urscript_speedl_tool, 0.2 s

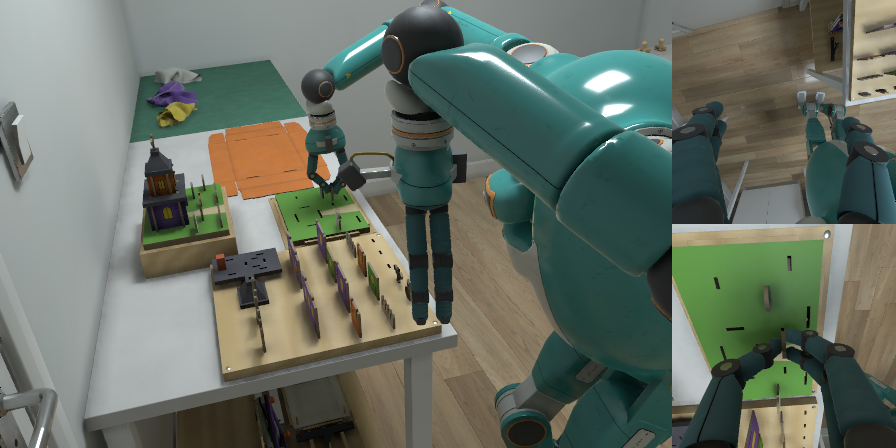R -55 584 1256, 4 100 0, 97 -4 24, 0, tips 0 -9 145, 12 8 146, -12 7 147. L 68 359 548, 0 100 0, 1 0 100, 126, tips 0 75 145, 12 -74 147, -12 -74 147. Base. Camera 631, -4 48 88, 100 7 0

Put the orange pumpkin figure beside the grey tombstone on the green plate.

speedl(in_tool([0.000, -0.001, 0.014, 0.00, 0.00, -0.02]), a=5) # right
rq_move(254) # right
set_thumb([0.000, 0.000, 0.000]) # right
set_index([0.000, 0.000, 0.000]) # right
set_middle([0.000, 0.000, 0.000]) # right
speedl(in_tool([0.000, 0.000, 0.000, 0.00, 0.00, 0.00]), a=5) # left
rq_move(0) # left
set_thumb([0.000, 0.000, 0.000]) # left
set_index([0.000, 0.000, 0.000]) # left
set_middle([0.000, 0.000, 0.000]) # left
set_base([0.000, 0.000, 0.00])
